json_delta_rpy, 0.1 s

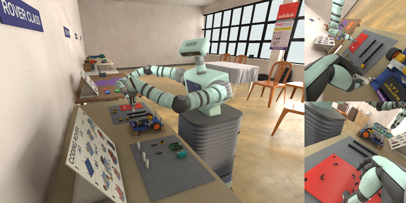R 524 -412 36, -31 0 -95, -2 100 0, 39, tips 13 4 97, 13 74 97, 5 37 63. L 586 -22 166, 0 1 -100, -1 100 1, 6, tips 13 -29 104, 20 -47 105, 5 -47 105. Base. Camera 793 930 560, -31 -88 -35, -94 34 -1

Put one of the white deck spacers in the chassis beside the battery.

{"left": {"position": {"x": -1.2, "y": -5.6, "z": -4.1}, "grip": 0.00}}
